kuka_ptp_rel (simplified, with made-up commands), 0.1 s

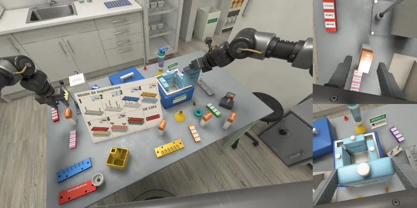R joints 92 43 -103 91 -40 -19 -68, 711 -266 310, 64 22 -73, 33 -94 0, 94. L joints 75 38 -82 45 -74 -9 -74, 639 459 161, 11 2 -99, 19 -98 0, 47. Torso joints 883. Base. Head -6 52. Camera 126 -8 771, 61 -6 -79, -10 -99 0

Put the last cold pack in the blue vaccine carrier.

R: PTP_REL {A1 -0.52, A2 -2.32, A3 0.19, A4 -2.06, A5 0.04, A6 -0.17, A7 0.27}
R: GRIP(83.6)
L: PTP_REL {A1 0.00, A2 0.03, A3 0.02, A4 0.11, A5 -0.03, A6 -0.05, A7 0.08}
